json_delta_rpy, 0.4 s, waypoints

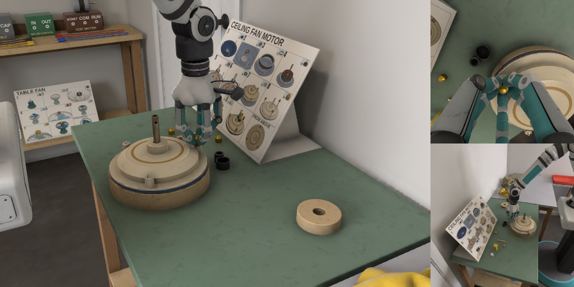R 524 141 93, 0 0 -100, -96 29 0, 15, tips 0 -14 148, 15 -6 147, 10 13 147, -9 13 147, -14 -4 148. Base. Camera 197 -640 511, 38 80 -46, 90 -43 -1

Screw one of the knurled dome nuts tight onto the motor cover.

{"arm": {"position": {"x": -0.6, "y": -0.2, "z": -1.2}, "rotation": {"roll": -0.1, "pitch": 0.0, "yaw": -48.9}, "grip": 0.00, "thumb": {"thumb_x": 0.0, "thumb_y": 9.9, "thumb_z": -5.4}, "index": {"index_x": -10.7, "index_y": 4.1, "index_z": -6.6}, "middle": {"middle_x": -8.9, "middle_y": -9.9, "middle_z": -6.4}, "ring": {"ring_x": 6.7, "ring_y": -10.4, "ring_z": -5.9}, "little": {"little_x": 9.8, "little_y": 2.8, "little_z": -6.2}}, "base": {"forward": -0.1, "left": 0.3, "turn_left": 0.0}}
